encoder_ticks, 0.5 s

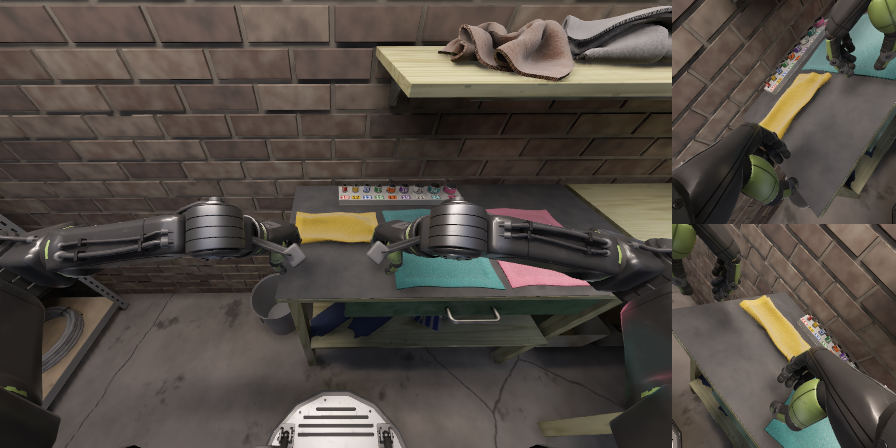R joints 75 48 -74 136 54 -85 65, 393 -106 870, -2 1 -100, 94 33 -1, 27, tips 15 26 124, 21 68 125, 4 68 125, -12 69 121, -28 71 109. L joints 79 48 -78 136 54 -83 66, 394 106 872, 0 1 -100, -94 35 0, 28, tips 15 -25 125, 21 -68 125, 4 -68 125, -13 -69 121, -28 -70 109. Torso joints 308. Base. Head 0 45. Camera 103 0 1279, 71 0 -71, 0 -100 0
2905,2596,1209,3593,2663,1085,2791,27,15,26,124,21,68,125,4,68,125,-12,69,121,-28,71,109,2948,2596,1165,3594,2661,1099,2796,28,15,-25,125,21,-68,125,4,-68,125,-13,-69,121,-28,-70,109,308,0,0,2048,2047,2561

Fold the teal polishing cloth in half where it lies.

2904,2604,1211,3594,2664,1091,2787,28,15,26,124,21,68,126,4,69,125,-12,69,121,-28,71,109,2951,2588,1163,3593,2661,1093,2800,28,15,-25,125,21,-68,125,4,-68,125,-13,-69,122,-27,-70,109,308,0,-49,2048,2046,2560
